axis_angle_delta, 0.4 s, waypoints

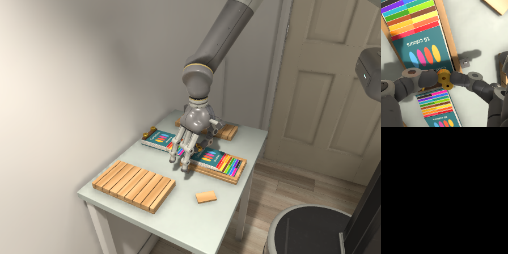R 601 224 77, -2 0 -100, 43 90 -1, 16, tips 0 -22 157, 30 95 176, 0 17 160, -30 94 176. Base. Camera 369 869 599, 32 -79 -53, -93 -37 -1

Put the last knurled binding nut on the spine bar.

position: 3.0 -5.6 -1.0; rotation: -0.03 -0.07 -1.00 14.2; gripper: 0.1; thumb: 0.0 0.5 -0.2; index: 0.0 -0.1 0.0; middle: 0.0 -0.9 -0.4; ring: 0.0 0.0 0.0
base: 0.0 0.0 0.0
